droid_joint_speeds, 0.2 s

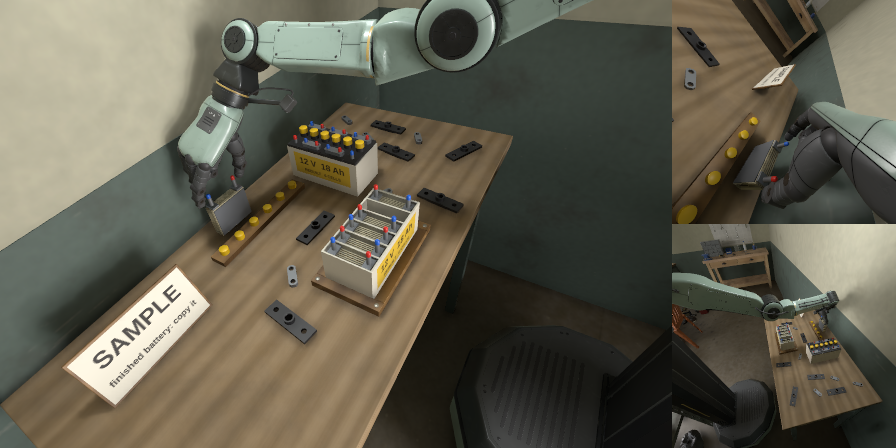R joints -8 53 36 36 -70 -91, 808 221 104, 27 -2 -96, 5 100 0, 58, tips 20 3 149, 20 109 150, 8 53 90, -14 49 80. Torso joints 678. Base. Camera 279 571 539, 42 -58 -70, -85 -52 -9

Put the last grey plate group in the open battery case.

[0.00, 0.00, -0.03, 0.01, 0.03, -0.02, 0.49, 0.000, 0.000, 0.000, 0.000, 0.000, 0.000, 0.000, 0.000, 0.000, 0.000, 0.000, 0.000, 0.000, 0.000, 0.000, 0.00]
